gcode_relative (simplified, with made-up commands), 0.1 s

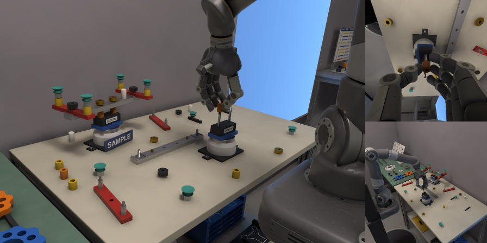R 446 -80 176, 7 -24 -97, 100 2 7, 14, tips 0 -19 176, 30 15 177, 0 19 179, -30 13 177. Base. Camera -74 634 428, 64 -68 -34, -71 -70 6

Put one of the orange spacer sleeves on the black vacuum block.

G91 G1 X-0.5 Y-0.2 Z-1.3 A0.0 B0.0 C0.0 S0.0
